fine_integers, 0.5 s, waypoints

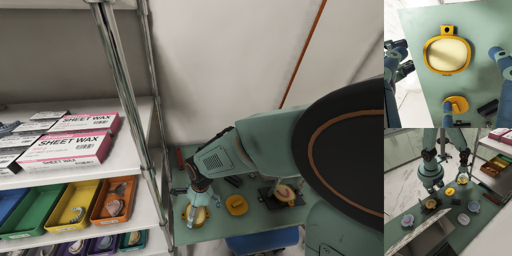R 321 126 77, 0 -1 -100, 82 -58 1, 137, tips 0 -76 146, 66 38 147, -66 38 146. Base. Camera 58 197 662, 79 -13 -60, -16 -99 0
32051,12636,7665,27838,14376,-18,13666,0,-7605,14644,6637,3844,14686,-6623,3778,14628,0,0,0

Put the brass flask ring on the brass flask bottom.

31501,13017,6373,27914,14390,-13,13047,0,-7004,14642,6132,3544,14689,-6077,3477,14625,11,-6,-2
